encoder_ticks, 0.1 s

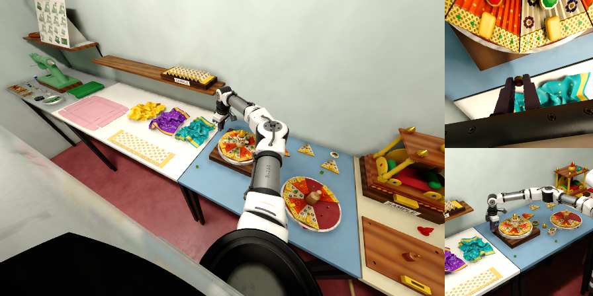R joints -4 90 -97 53 97 -78 -27, 831 360 874, 2 10 -99, -99 13 -1, 15. Torso joints 657. Base. Camera 240 37 1447, 59 31 -74, 47 -88 0
2006,3069,940,2646,3147,1157,1740,15,657,0,0,2048

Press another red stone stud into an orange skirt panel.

2075,3120,957,2719,3175,1125,1776,0,655,0,0,2048
